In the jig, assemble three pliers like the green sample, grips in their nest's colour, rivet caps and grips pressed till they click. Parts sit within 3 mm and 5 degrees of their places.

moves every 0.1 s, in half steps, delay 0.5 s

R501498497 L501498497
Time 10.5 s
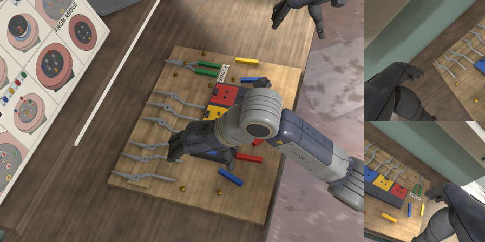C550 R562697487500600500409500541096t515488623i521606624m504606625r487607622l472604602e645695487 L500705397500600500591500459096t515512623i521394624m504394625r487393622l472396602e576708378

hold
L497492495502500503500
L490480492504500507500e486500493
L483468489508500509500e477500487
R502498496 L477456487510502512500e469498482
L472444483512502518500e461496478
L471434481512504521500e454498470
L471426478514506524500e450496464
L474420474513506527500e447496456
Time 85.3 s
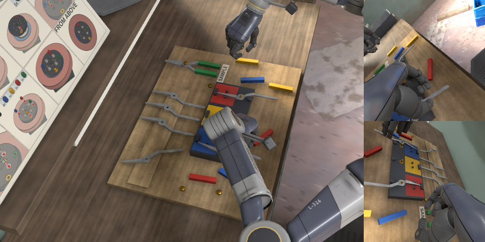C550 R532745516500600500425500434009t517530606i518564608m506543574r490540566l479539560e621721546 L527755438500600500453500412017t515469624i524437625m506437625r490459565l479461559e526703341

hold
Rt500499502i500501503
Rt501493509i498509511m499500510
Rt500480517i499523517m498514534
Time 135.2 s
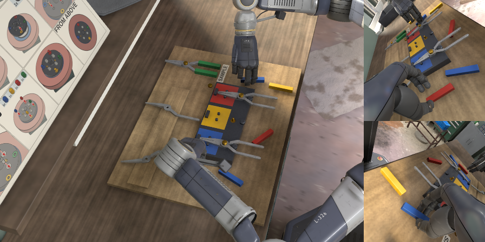C550 R537763510500600500498500400011t515533625i524559626m506559626r490540566l479539559e608724543 L495757423500600500477500403023t515472624i524434625m506434625r490460566l479461559e531708336

R506450472500504500500e494484505
R508466435500508500500r499501497l500500498e495500498
R510482407500510500500e492510493
R513494396500512500500e488514490
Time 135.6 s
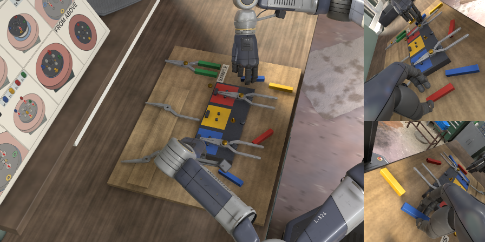C550 R537761510500600500498500400009t515534624i524558625m506558625r491540561l479540555e608723543 L495757423500600500477500403023t515472624i524434625m506434625r490460566l479461559e531708336

R512498394498512501500r500501499l500501499e485516488
R512498394498512501500e476516485
R512500394498512501500e469512485
R512500394498512501500r500501499
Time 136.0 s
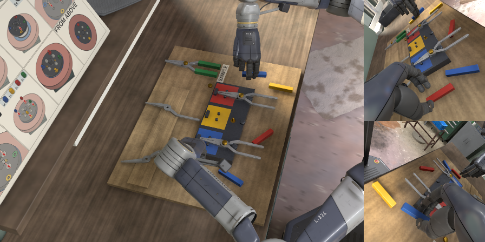C550 R538753506500600500496500400009t515534624i523558626m506558625r491540559l479540553e607720544 L495757423500600500477500403023t515472624i524434625m506434625r490460566l479461559e531708336

R513498396500512500500
R513498396500512500500
R514500393498512501500e443498469
R512500394498512501500e438494465
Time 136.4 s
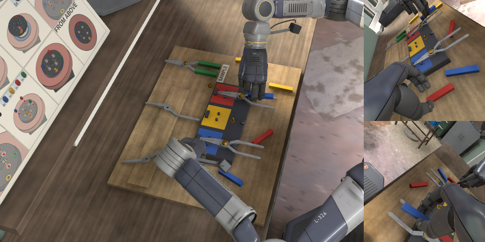C550 R540751480500600501487501401009t515534624i523558626m506558626r490542557l478541552e604723542 L495757423500600500477500403023t515472624i524434625m506434625r490460566l479461559e531708336

R513504400498512501500e437498458
R512512408500510500500
R509522432500508500500
R505534466
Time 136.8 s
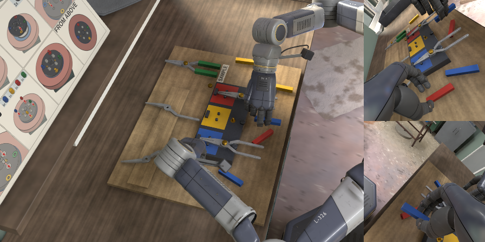C550 R542751460500600501479501402009t515534624i523558626m506558626r490542556l478542551e594724537 L495757423500600500477500403023t515472624i524434625m506434625r490460566l479461559e531708336

R503530489498502501500
R502514499
hold
hold
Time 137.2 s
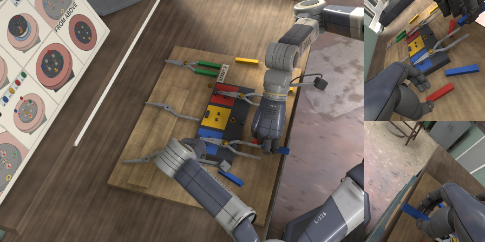C550 R545753435500600501470501405009t515534624i523558626m506558626r490542556l478542551e580723528 L495757423500600500477500403023t515472624i524434625m506434625r490460566l479461559e531708336

hold
R501498502499498498500
R499498503
R497498504
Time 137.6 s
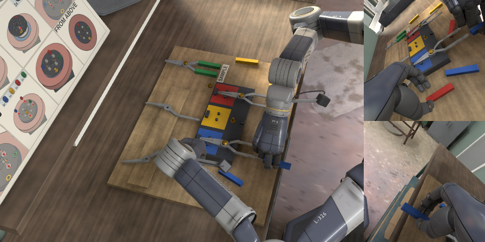C550 R545758430500600500468500405009t515534624i523558626m506558626r490542556l478542551e579727525 L495757423500600500477500403023t515472624i524434625m506434625r490460566l479461559e531708336

R495500503498498501500
R495500503
R495498503500500500500
R495498503
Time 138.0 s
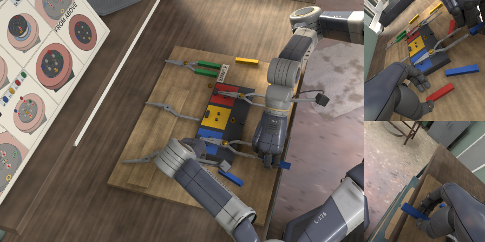C550 R545758430501600500469500405009t515534624i523558626m506558626r490542556l478542551e579727525 L495757423500600500477500403023t515472624i524434625m506434625r490460566l479461559e531708336

R496500502
hold
hold
hold
